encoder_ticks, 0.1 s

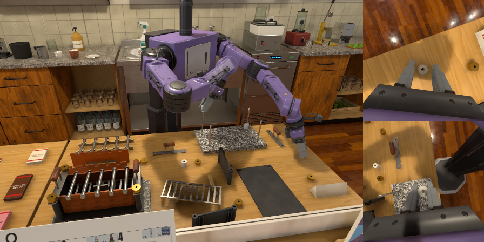R joints 80 33 95 131 44 146 173, 255 -113 155, -28 -34 -90, -77 64 0, 21. L joints 71 0 98 47 -109 -86 -85, 680 26 34, 41 13 -90, 31 -95 0, 42. Torso joints 747. Base. Camera 809 -922 636, -56 66 -49, 76 65 0
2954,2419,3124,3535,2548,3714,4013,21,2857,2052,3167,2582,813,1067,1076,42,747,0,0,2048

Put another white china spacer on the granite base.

2935,2422,3115,3536,2528,3707,4015,0,2846,2045,3155,2566,797,1096,1071,42,748,0,0,2048
